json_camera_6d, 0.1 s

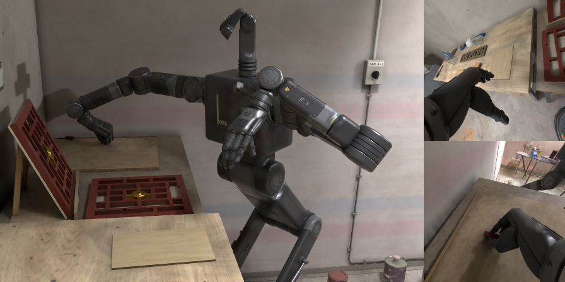R -467 -1 2050, -2 72 69, 100 1 2, 3, tips 15 31 125, 16 55 126, 6 43 74, -10 41 66, -21 39 60. L 73 44 1253, -2 95 30, 70 -20 69, 96, tips 15 12 123, 21 -106 124, 4 -106 125, -13 -107 122, -28 -104 102. Base. Camera 1497, 2 -95 -30
{"right": {"position": [-0.467, -0.001, 2.050], "rotation": [-0.004, -0.692, 0.722, 1.000, 0.015, 0.020], "gripper": 0.003, "thumb": [0.015, 0.031, 0.125], "index": [0.016, 0.055, 0.126], "middle": [0.006, 0.043, 0.074], "ring": [-0.010, 0.041, 0.066], "little": [-0.021, 0.039, 0.060]}, "left": {"position": [0.073, 0.044, 1.253], "rotation": [-0.716, -0.221, 0.662, 0.698, -0.202, 0.687], "gripper": 0.096, "thumb": [0.015, 0.012, 0.123], "index": [0.021, -0.106, 0.124], "middle": [0.004, -0.106, 0.125], "ring": [-0.013, -0.107, 0.122], "little": [-0.028, -0.104, 0.102]}, "base": [0.000, 0.000, 0.000]}

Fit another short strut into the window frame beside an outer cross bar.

{"right": {"position": [-0.467, -0.001, 2.051], "rotation": [-0.004, -0.692, 0.722, 1.000, 0.015, 0.020], "gripper": 0.000, "thumb": [0.016, 0.045, 0.121], "index": [0.018, 0.044, 0.121], "middle": [0.006, 0.043, 0.071], "ring": [-0.010, 0.041, 0.063], "little": [-0.020, 0.039, 0.057]}, "left": {"position": [0.073, 0.044, 1.253], "rotation": [-0.716, -0.222, 0.662, 0.698, -0.202, 0.687], "gripper": 0.096, "thumb": [0.015, 0.012, 0.123], "index": [0.021, -0.106, 0.124], "middle": [0.004, -0.106, 0.125], "ring": [-0.013, -0.107, 0.122], "little": [-0.028, -0.104, 0.102]}, "base": [0.000, 0.000, 0.000]}
